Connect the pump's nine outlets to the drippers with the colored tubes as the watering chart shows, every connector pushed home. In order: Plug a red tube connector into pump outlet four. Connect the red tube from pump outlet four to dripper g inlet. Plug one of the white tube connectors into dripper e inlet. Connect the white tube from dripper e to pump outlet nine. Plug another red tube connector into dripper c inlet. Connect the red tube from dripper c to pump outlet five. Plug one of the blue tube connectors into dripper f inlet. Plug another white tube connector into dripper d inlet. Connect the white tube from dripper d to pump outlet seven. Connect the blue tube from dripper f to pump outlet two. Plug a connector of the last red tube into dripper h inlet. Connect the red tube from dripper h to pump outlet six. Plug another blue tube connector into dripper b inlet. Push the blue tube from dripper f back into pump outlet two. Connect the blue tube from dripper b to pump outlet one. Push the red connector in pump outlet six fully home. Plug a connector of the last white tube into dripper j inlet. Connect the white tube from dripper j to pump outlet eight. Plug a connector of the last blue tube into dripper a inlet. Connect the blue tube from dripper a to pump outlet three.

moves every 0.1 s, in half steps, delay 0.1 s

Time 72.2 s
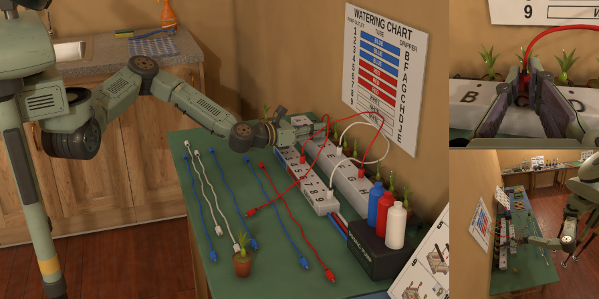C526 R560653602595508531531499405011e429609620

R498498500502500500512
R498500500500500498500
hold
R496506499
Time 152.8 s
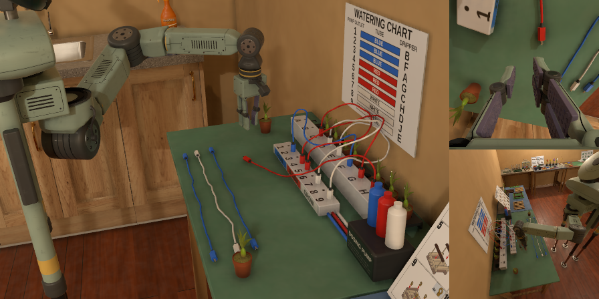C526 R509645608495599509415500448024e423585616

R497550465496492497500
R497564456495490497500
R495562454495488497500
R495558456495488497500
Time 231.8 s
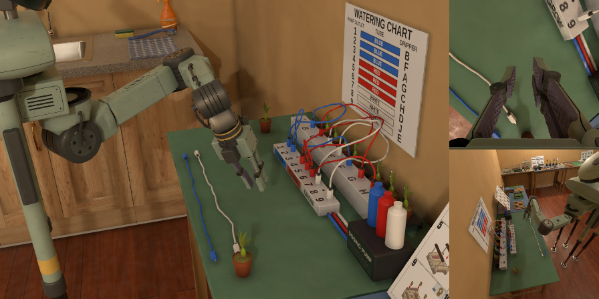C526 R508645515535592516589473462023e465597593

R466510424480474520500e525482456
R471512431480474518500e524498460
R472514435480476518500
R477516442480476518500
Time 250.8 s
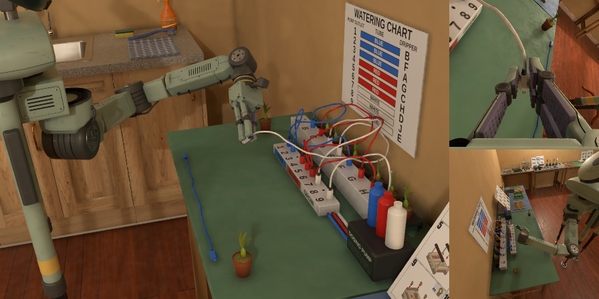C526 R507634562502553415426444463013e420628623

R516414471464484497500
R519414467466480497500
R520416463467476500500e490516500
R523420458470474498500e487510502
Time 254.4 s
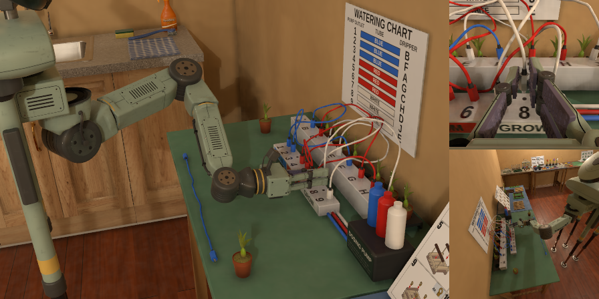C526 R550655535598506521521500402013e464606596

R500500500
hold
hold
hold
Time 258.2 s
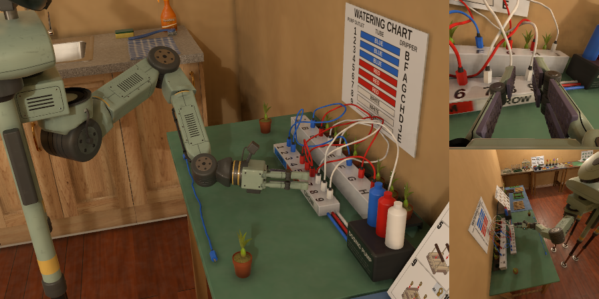C526 R537654531598509484485483403024e445599610

R471476500494540509500
R467470503500540510500e413468527
R460464504506538511500e409472524
R454460507511534515500
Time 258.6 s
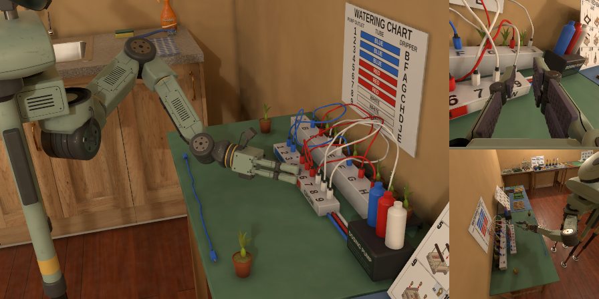C526 R531648531589513457460477411024e428593617

R447454512515534515500
R438450516520530514500
R432448521524528513500
R426446524528526514500
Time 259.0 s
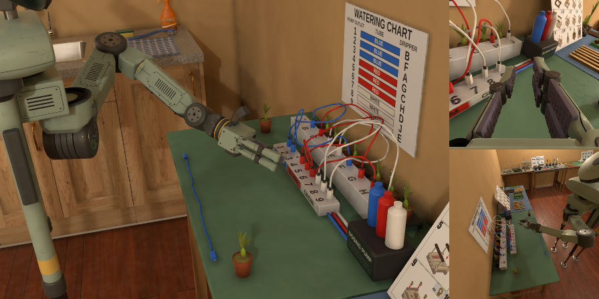C526 R522640533576526441444480419024e407590621

R421446529528524514500
R414448533528524514500
R411450537528524512500
R408454542528524514500
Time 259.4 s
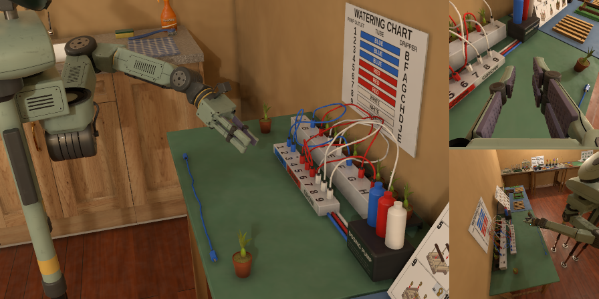C526 R503628539559548436431490428024e387592622

R407460546528524514500
R408468551528524514500
R411476557527524516500e452492484
R413486566527526518500e460490484
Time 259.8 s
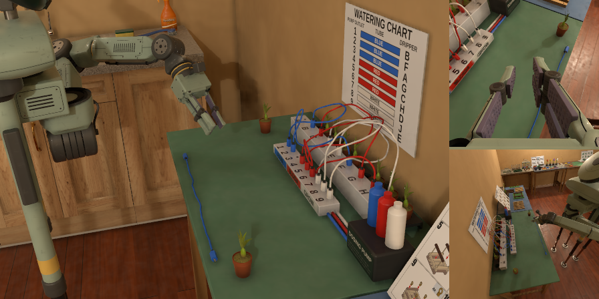C526 R482620549544567440421497439024e372592619

R421496570527526518500e466492487
R430506574527524516500e476492487
R437516579529522516500
R446528583531522517500
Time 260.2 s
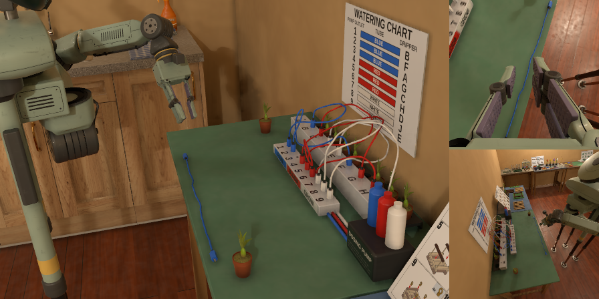C526 R467618562528581448412498452024e364591615

R458538585531520517500
R470548588532518515500e501488496
R480558590534518513500e507486497
R492566590536516511500
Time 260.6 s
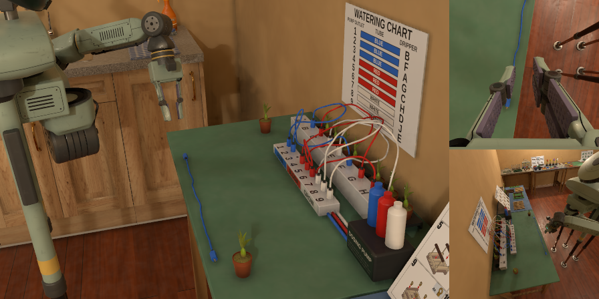C526 R455626582510594466406497466024e362590614

R503570586539514510500
R510572582537512508500
R516570571534510505500
R519564557532508502500
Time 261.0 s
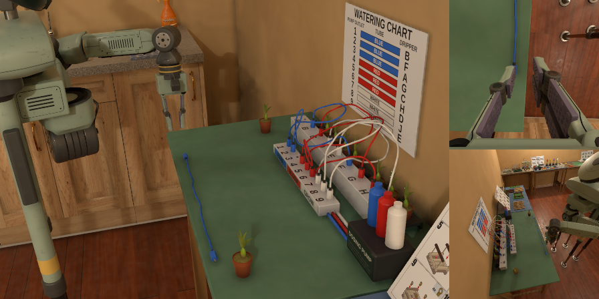C526 R454641600500600491403498475024e365589615

R518558544528506502500
R512534523516504499500
R505510507506502499500
hold
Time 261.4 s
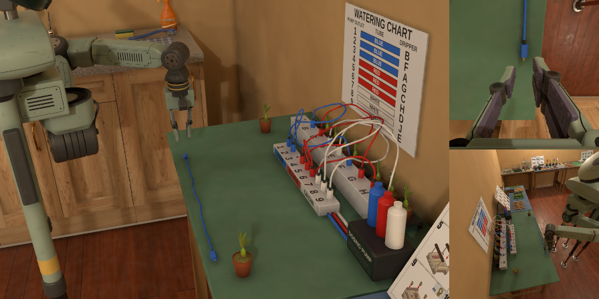C526 R457653610498600509402500479024e369589617

hold
hold
hold
R502524488496502499497
R504548478492504498500
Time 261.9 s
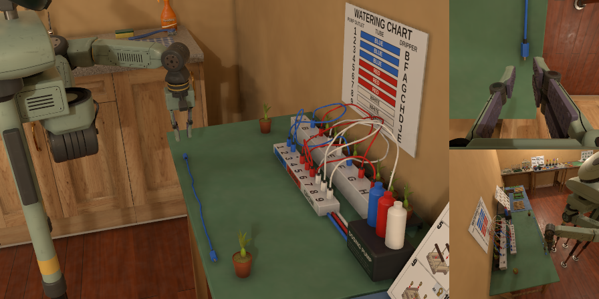C526 R458653610498599510402500479024e369589617

R505554475490504498500
R502546478492502498500
R501540486496502499500
R501536496
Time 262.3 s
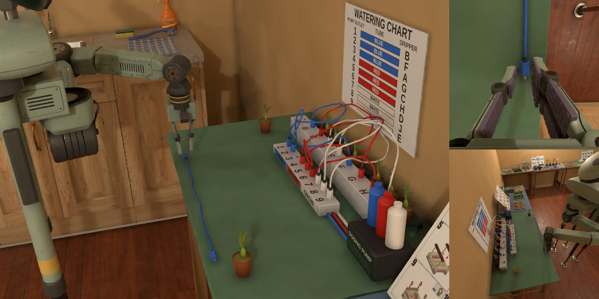C526 R458663605499600504402500482021e370595619

R500530500
R500524500
R500514500
hold
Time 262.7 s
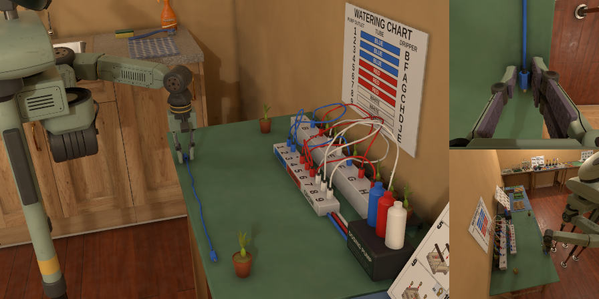C526 R458670604499600504402500482021e371598620

R500506500500500500479
hold
hold
hold
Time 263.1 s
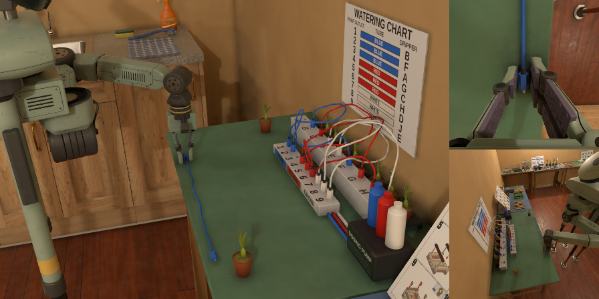C526 R458670604499600503402499483014e371598620

hold
hold
hold
hold
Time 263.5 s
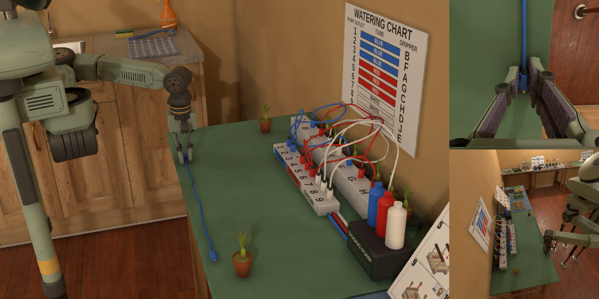C526 R458670604499600503402499482013e371598620

hold
hold
R496484501491500494500
R486462499482498488500
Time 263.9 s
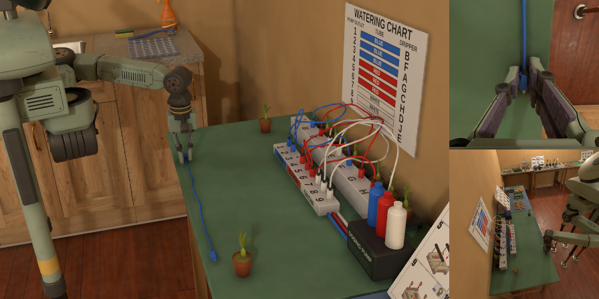C526 R458669604499600503401500483013e371598620

R470442498478496485500
R458432496475496485500
R448422494471496484500
R440412492467492483500
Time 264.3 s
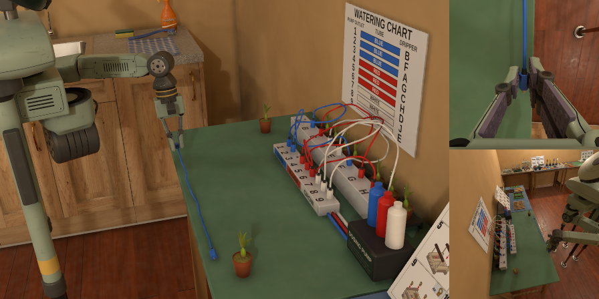C526 R453659604509599489402507480013e357601615

R444408487467490483500
R449406481467490481500e436518454
R458404477467488481500
R469406473467484483500
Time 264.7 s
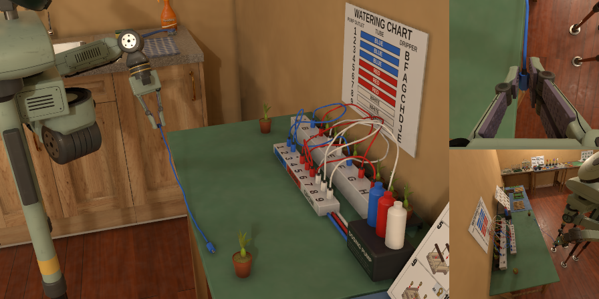C526 R441639601525591468406515471013e340607605

R488412471469482483500
R504416468471482484500e479500482
R523422466471480482500
R539430467473478482500
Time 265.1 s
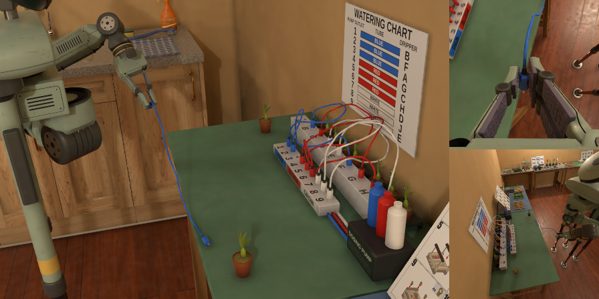C526 R437620595541578454413519455013e333608599

R559442469473474482500
R573456472475474483500e509498508
R588468477475472481500e512494511
R599482483477472481500
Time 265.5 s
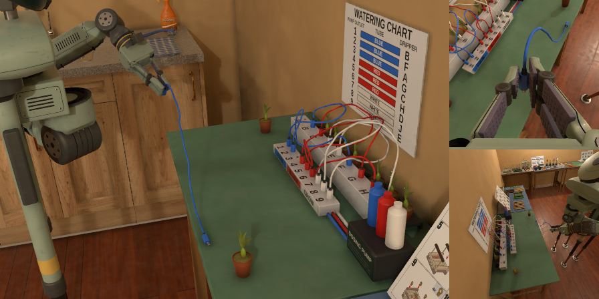C526 R451606588561561450427519434013e334607599

R606496493479470482500
R610510502482470480500
R610522510482470480500e532494525
R609530518482468480500
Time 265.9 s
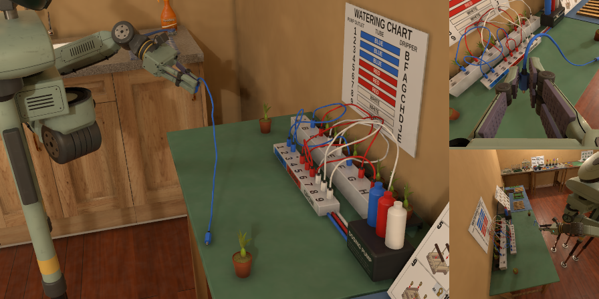C526 R474606587578544456445517418013e339606604

R603540527482468480500
R597546534482468480500
R589554543484468480500
R582558549486468481500
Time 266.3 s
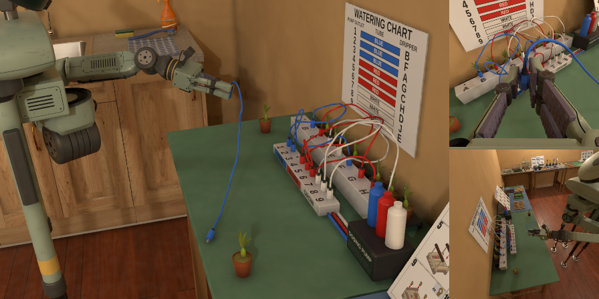C526 R496615594592527470466511406013e348605611

R573562554488468481500
R566566558488466481500
R559568563487464483500
R550566565489464485500e572490527
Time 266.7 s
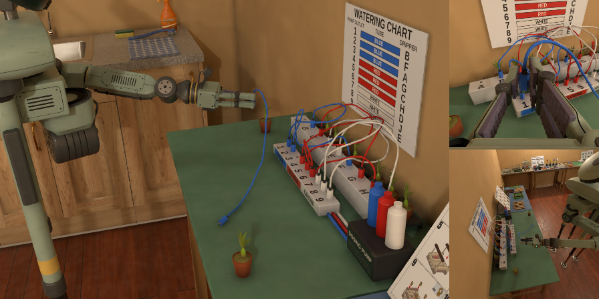C526 R511628606599511491490504401013e360603617

R542560564492462488500e577490524
R537558561495460493500e575490521
R528548551498460500500e579476514
R527536540499462504500e582472508
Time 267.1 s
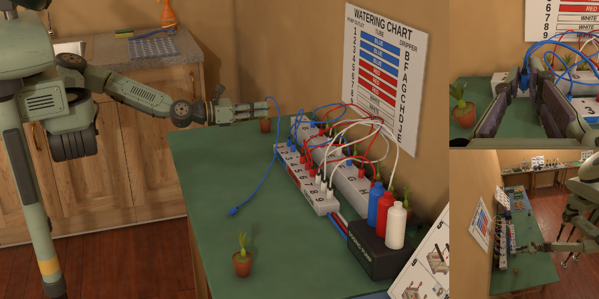C526 R520641619598503517517499402013e375603623

R542526533501470504500e588476508
R565518532501480504500
R585512534
R593510533500496502500
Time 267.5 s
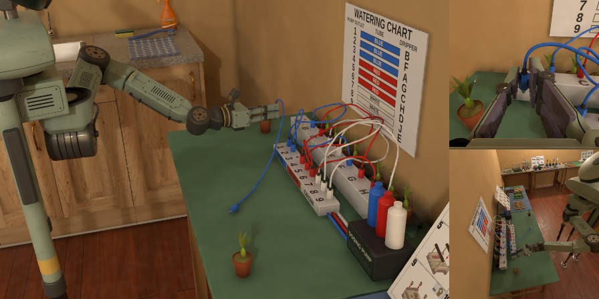C526 R528645626594505534534500406013e393600625

R588508530
R576506526
R563506521
R548504516
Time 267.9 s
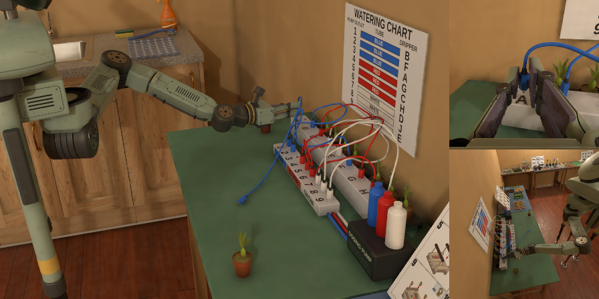C526 R546647633593506536536500407013e409604625

R527502508
hold
hold
hold
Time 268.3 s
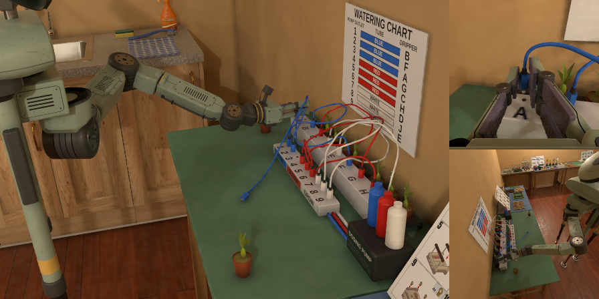C526 R553647635593506536536500407013e414606624

hold
R500508500
R500516500
R500518500
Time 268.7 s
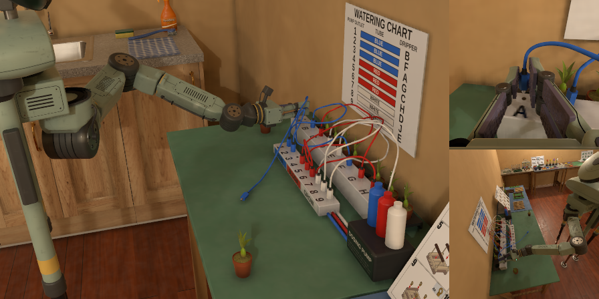C526 R553648635593506536536500407013e414607624

R500518500
R500520500
R500522500
R500526500e506508499
